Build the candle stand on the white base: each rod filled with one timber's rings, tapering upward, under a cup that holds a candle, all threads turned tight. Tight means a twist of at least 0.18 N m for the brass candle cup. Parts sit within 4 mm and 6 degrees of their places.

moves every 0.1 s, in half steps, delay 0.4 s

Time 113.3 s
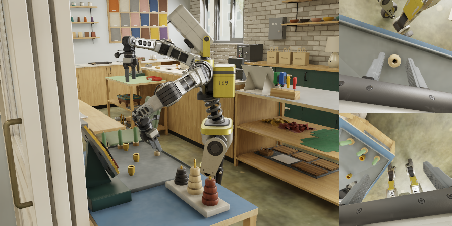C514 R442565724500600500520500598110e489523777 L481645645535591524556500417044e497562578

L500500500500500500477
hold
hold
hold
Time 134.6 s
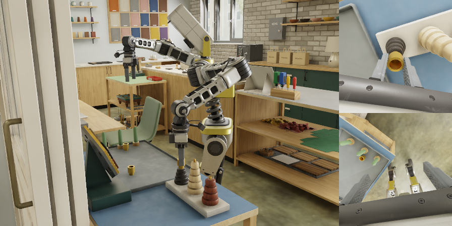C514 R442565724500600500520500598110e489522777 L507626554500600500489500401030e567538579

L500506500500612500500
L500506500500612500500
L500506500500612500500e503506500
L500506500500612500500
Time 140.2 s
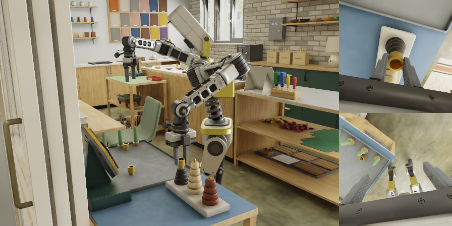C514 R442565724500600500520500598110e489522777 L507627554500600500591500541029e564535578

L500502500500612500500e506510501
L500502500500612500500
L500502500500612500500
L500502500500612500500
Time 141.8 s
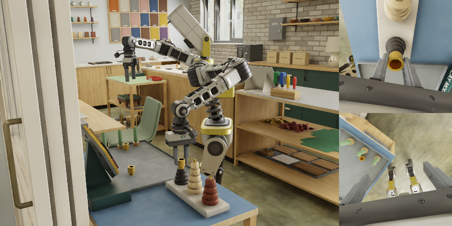C514 R442565724500600500520500598110e489523777 L507627554500600500402500478029e567540579

L499506498500604500500
L499506498500566500500
L499506498500526500500
hold
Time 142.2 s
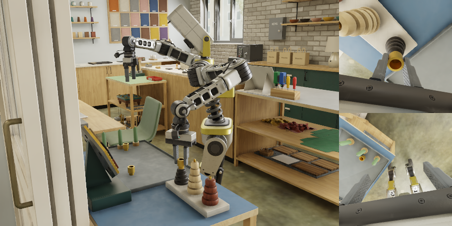C514 R442565724500600500520500598110e489523777 L507627554500600500424500565029e567541579

hold
L499506498500494500510
L499506498500484500500
L499504498500448500500e503506500
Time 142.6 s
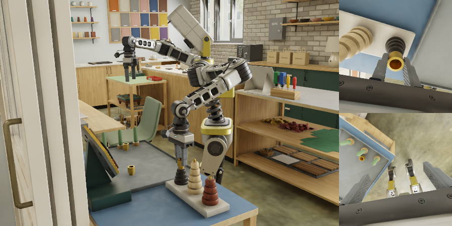C514 R442565724500600500520500598110e489523777 L507627554500600500447500585029e567541579

L500498500500410500500
L501498502500390500500
L500500500500388500500e500496500
L500500500500388500500
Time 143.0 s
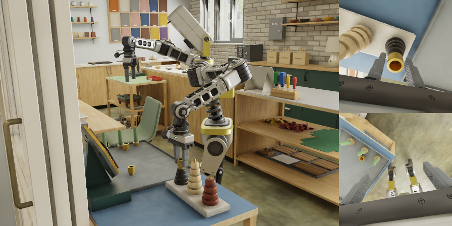C514 R442565724500600500520500598110e489523777 L507628554500600500439500579039e567541578

L502500499500388500500
L500500500500388500500e497498500
L498500501500388500500
L500500500500388500500e500500500
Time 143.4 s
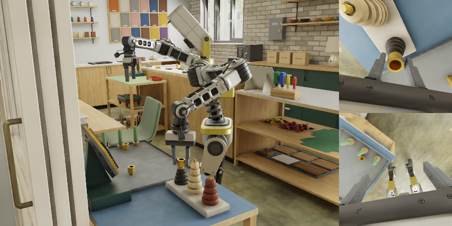C514 R442565724500600500520500598110e489522777 L507627554500600500401500512039e567541579

L500498500500388500500
L500500500500388500500
L500500500500388500500e497496500
L500500500500386500500
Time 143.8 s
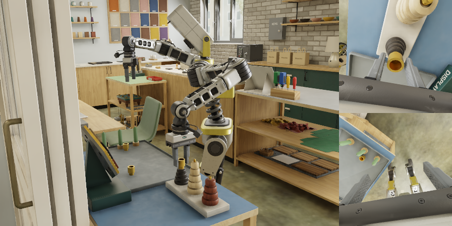C514 R442565724500600500520500598110e489523777 L507627554500600500424500435039e567540579

L500498500500386500500e497496500
L500498500500388500500
L500500500500388500500e500498500
L500500500500388500500
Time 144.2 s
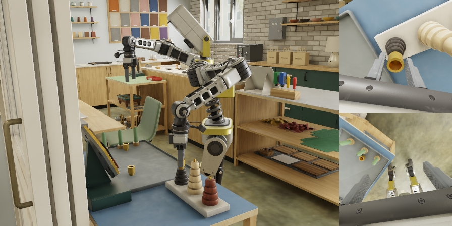C514 R442565724500600500520500598110e489523777 L507627554500600500498500400039e567539579

L500500500500388500500
L500500500500388500500
L500500500500388500500e497496500
L500500500501388502500
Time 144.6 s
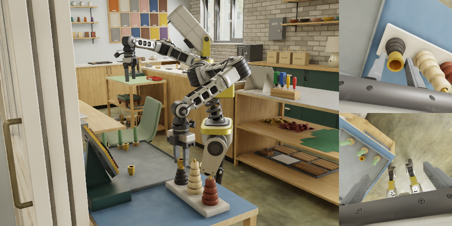C514 R442565724500600500520500598110e489522777 L507627554500600500579500439039e566538578

L500500500501388502500
L500500500500388500500e497492500
L500500500500396500500
L500500500500434500500
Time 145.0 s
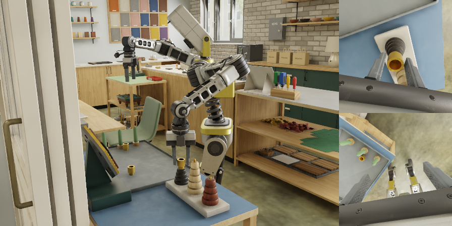C514 R442565724500600500520500598110e489523777 L507627554500600500600500508039e565536578

hold
L498500501500496500500
L500500500
hold
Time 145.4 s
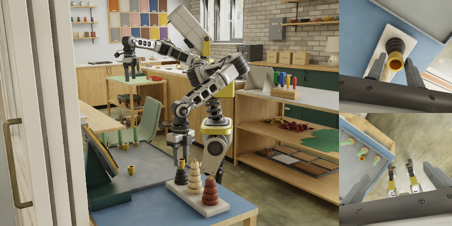C514 R442565724500600500520500598110e489522777 L507627554500600500566500575039e564535578

L500500500500502500485
L500500500500504500500
L500500500500514500500
L500500500500552500500
L500500500500590500500e506510501
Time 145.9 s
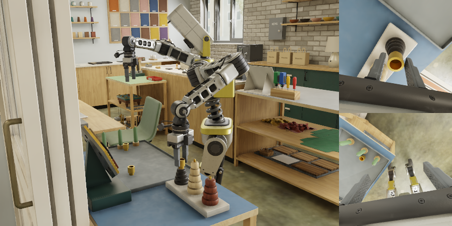C514 R442565724500600500520500598110e489522777 L507627554500600500563500578039e564534578

L500500500500608500500
L500502500500612500500
L500502500500612500500e506510501
L500502500500612500500
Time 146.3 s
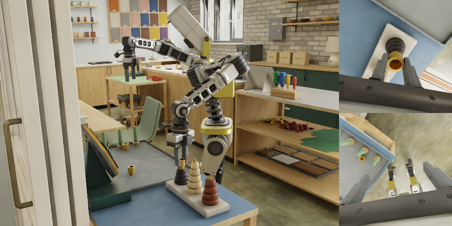C514 R442565724500600500520500598110e489522777 L507627554500600500575500566030e564534578

L500502500500612500500
L500502500500614500500e506508501
L500502500500614500500
L500502500500612500500
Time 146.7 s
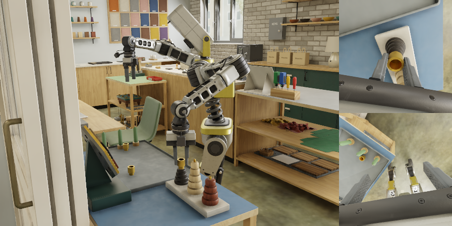C514 R442565724500600500520500598110e489523777 L507627554500600500598500480030e565537578

L500502500500612500500e503506500
L500502500500612500500
L500502500500612500500
L500504500500612500500e503506500
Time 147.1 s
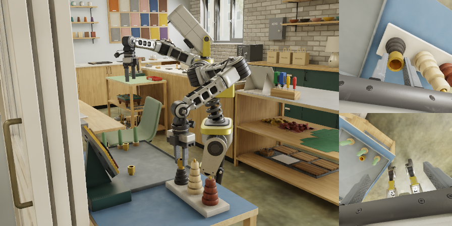C514 R442565724500600500520500598110e489522777 L507627554500600500559500419030e566538578

L502504499500612500500
L502504499500612500500e506512501
L502504499500612500500
L502504499500612500500
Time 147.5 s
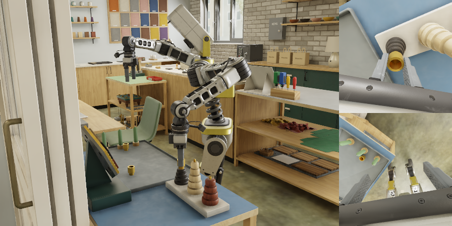C514 R442565724500600500520500598110e489523777 L507627554500600500481500402030e566539578

L502504499500614500500
L500504500500614500500e503508500
L500504500500612500500
L500504500500612500500
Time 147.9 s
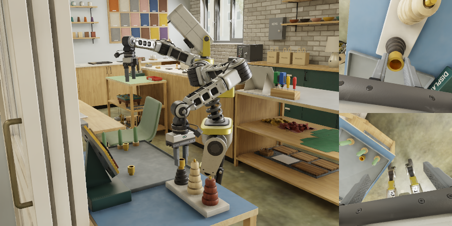C514 R442565724500600500520500598110e489522777 L507627554500600500414500448030e567540579

L499504498500612500500e500502500
L499506498500604500500
L499506498500566500500
hold
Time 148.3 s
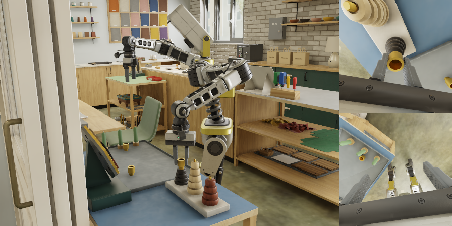C514 R442565724500600500520500598110e489522777 L507627554500600500404500529030e568541579

L500504500500504500500
hold
L499504498500500500510
L499504498500496500500
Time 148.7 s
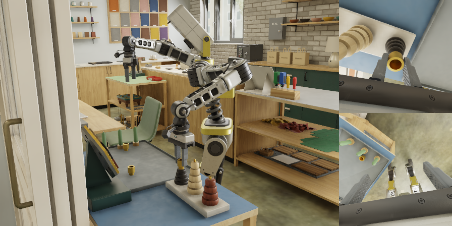C514 R442565724500600500520500598110e489523777 L507627554500600500445500583030e567541579

L499504498500486500500
L500502500500464500500e503504500
L501500502500438500500
L500500500500414500500
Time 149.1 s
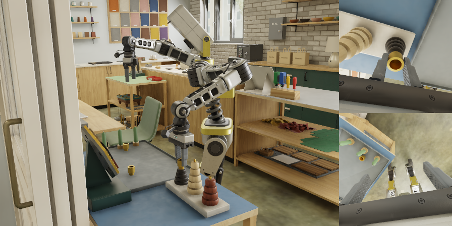C514 R442565724500600500520500598110e489523777 L507627554500600500447500585040e567541579

L500500500500398500500e500498500
L500498500500390500500
L500498500500388500500
L500500500500388500500e497496500
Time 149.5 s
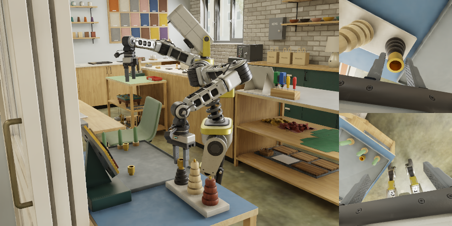C514 R442565724500600500520500598110e489522777 L507628554500600500427500568040e568542579

L500500500500388500500
L500500500500386500500e500500500
L500500500500386500500
L500500500500388500500
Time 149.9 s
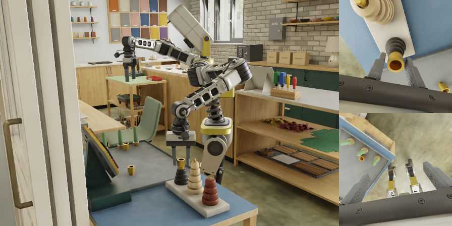C514 R442565724500600500520500598110e489522777 L507628554500600500400500496040e567540578

L500500500500388500500e500498500
L500500500500388500500
L500500500500388500500
L500498500500388500500
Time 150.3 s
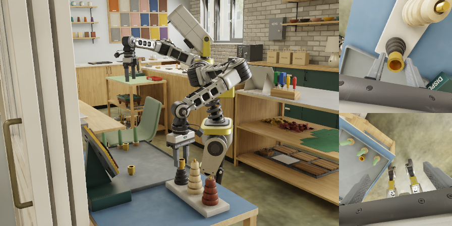C514 R442565724500600500520500598110e489523777 L507628554500600500436500423040e567540579

L500498500500388500500e500500500
L500500500500388500500
L500500500500388500500
L500500500500388500500
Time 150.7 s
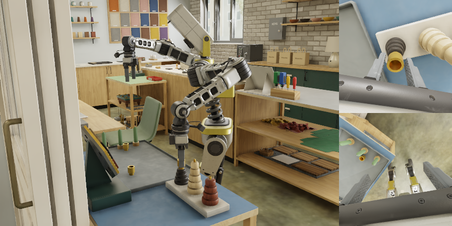C514 R442565724500600500520500598110e489522777 L507628554500600500514500401040e566539578

L500500500500388500500e497496500
L500500500500388500500
L500498500500390500500
L500498500500404500500
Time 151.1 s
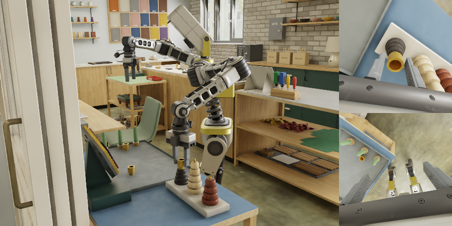C514 R442565724500600500520500598110e489522777 L507627554500600500583500444040e566538578

L500500500498424501500e500502500
L500502500498456501500
hold
hold
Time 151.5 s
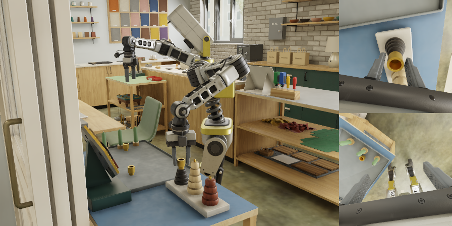C514 R442565724500600500520500598110e489523777 L507627554501600500595499532040e564535578

hold
L500500500500504500484
L500500500500512500500
L500500500500536500500
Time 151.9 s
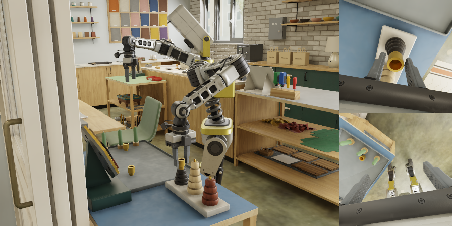C514 R442565724500600500520500598110e489522777 L507627554500600500583500556040e565536578

L500500500500562500500
L500500500500586500500
L500500500502604499500e502510499
L500500500502612499500
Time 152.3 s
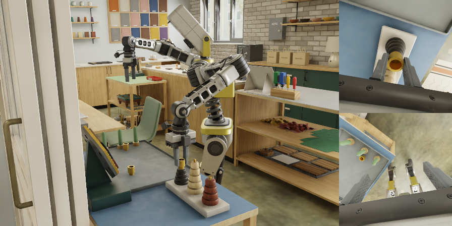C514 R442565724500600500520500598110e489523777 L507627554500600500585500553030e565536578

L500500500500612500500
L500500500500612500500e506510501
L500500500500612500500
L500502500500612500500
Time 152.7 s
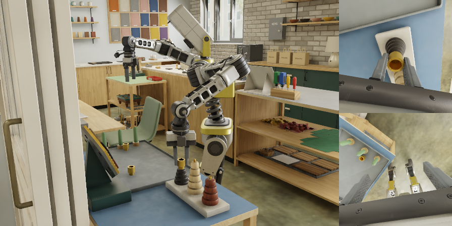C514 R442565724500600500520500598110e489523777 L507627554500600500600500495030e565537578

L500502500500612500500
L500502500500612500500e503508500
L500502500500614500500
L500502500500614500500
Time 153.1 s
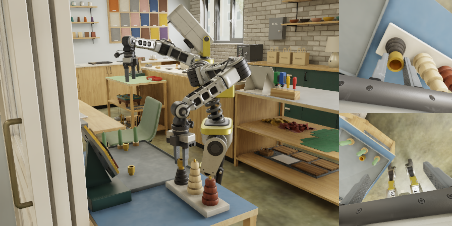C514 R442565724500600500520500598110e489522777 L507627554500600500564500423030e566539578

L500502500500612500500e503506500
L500502500500612500500
L500502500500612500500
L500502500500612500500e503506500
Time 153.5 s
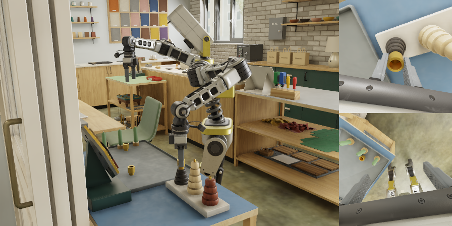C514 R442565724500600500520500598110e489523777 L507628554500600500486500401030e566539578

L500504500500612500500
L500504500500612500500
L500504500500614500500e503506500
L500504500500614500500
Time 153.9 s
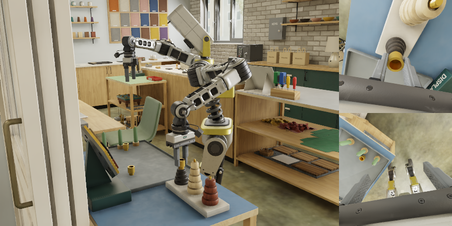C514 R442565724500600500520500598110e489523777 L507628554500600500417500444030e567540578

L499502498500612500500
L500502500500598500500
L499502498500580500500e503506500
L500502500500546500500
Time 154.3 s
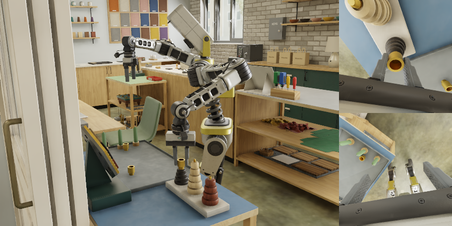C514 R442565724500600500520500598110e489522777 L507628554500600500403500523030e567541579

L500502500500518500500
hold
hold
L500502500500502500515
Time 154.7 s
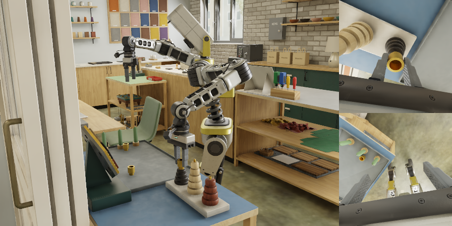C514 R442565724500600500520500598110e489522777 L507628554500600500441500581030e567541579

hold
hold
hold
hold
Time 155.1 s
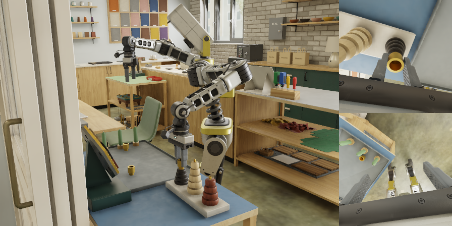C514 R442565724500600500520500598110e489522777 L507628554500600500447500585030e568542579

hold
L500474500
L500446500
L498418504
L491402512500502500500
L475402527502508499500e503478508
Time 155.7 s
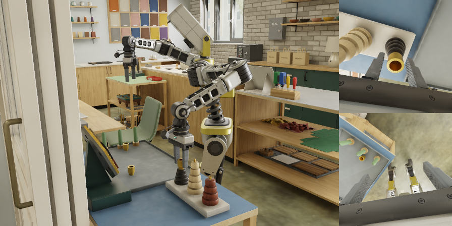C514 R442565724500600500520500598110e489522777 L507628554500600500447500585045e568542579

L459416542503514498500e486486495
L441448561502520496500
L430482575502522496500
L425512579502524496500
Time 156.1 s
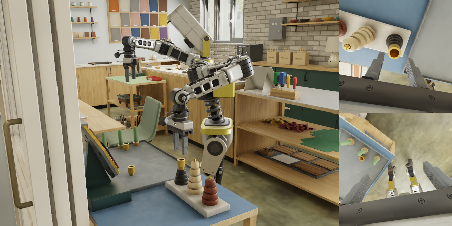C514 R442565724500600500520500598110e489522777 L506612555500600500448500585045e571536581

L426528578502524496500
L426536578502524496500
L428540577503524498500
L427540575502522499500
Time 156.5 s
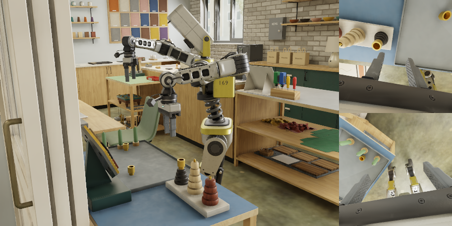C514 R442565724500600500520500598110e489522777 L495600567502600501460500591045e564534578

L428538577500522497500
L431538577500524497500
L431536577502524499500
L433534580502522499500
